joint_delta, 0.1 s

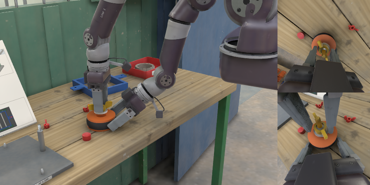R joints -35 55 65 46 1 -36 -1, 489 113 820, 64 44 -63, 57 -82 1, 87. L joints -7 51 35 61 0 32 26, 518 133 875, 1 0 -100, 33 -94 1, 46. Torso joints 812. Base. Camera -71 905 1312, 46 -80 -38, -87 -50 -1

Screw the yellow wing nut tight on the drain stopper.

R502504498499491506508491 L502507495493500505498500 B500500500
